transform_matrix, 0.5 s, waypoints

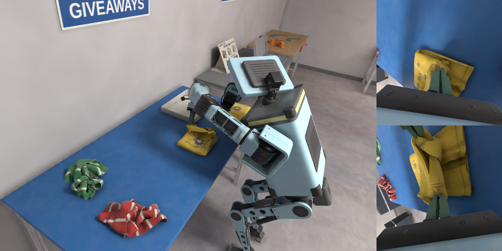R 399 23 892, 14 57 -81, 0 -82 -57, 4. L 549 41 889, -6 48 -87, 0 -88 -48, 3. Base. Camera 3 1149 1694, 37 -74 -56, -87 -50 8
right matrix: 0.990 0.002 0.139 0.399 -0.078 -0.820 0.567 0.023 0.116 -0.572 -0.812 0.892; gripper: 0.004
left matrix: 0.998 0.004 -0.060 0.549 0.033 -0.875 0.483 0.041 -0.051 -0.484 -0.874 0.889; gripper: 0.003
base: 0.000 0.000 0.000

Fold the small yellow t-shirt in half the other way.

right matrix: 0.989 0.006 0.145 0.398 -0.091 -0.748 0.658 0.013 0.112 -0.664 -0.739 0.864; gripper: 0.006
left matrix: 0.998 0.003 -0.057 0.549 0.035 -0.821 0.570 0.031 -0.045 -0.571 -0.819 0.863; gripper: 0.006
